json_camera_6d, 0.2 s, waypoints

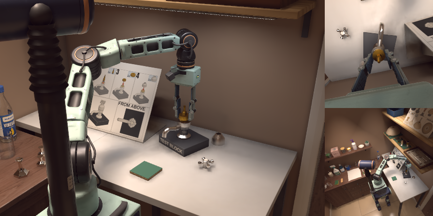R 83 19 1366, 0 92 40, -87 -20 46, 42. Base. Camera 689, 0 -92 -39
{"arm": {"position": [0.083, 0.019, 1.366], "rotation": [-0.496, 0.345, -0.797, -0.868, -0.196, 0.456], "gripper": 0.042}, "base": [0.000, 0.000, 0.000]}

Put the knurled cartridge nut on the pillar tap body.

{"arm": {"position": [0.083, 0.019, 1.366], "rotation": [-0.771, 0.254, -0.585, -0.637, -0.304, 0.708], "gripper": 0.032}, "base": [0.000, 0.000, 0.000]}
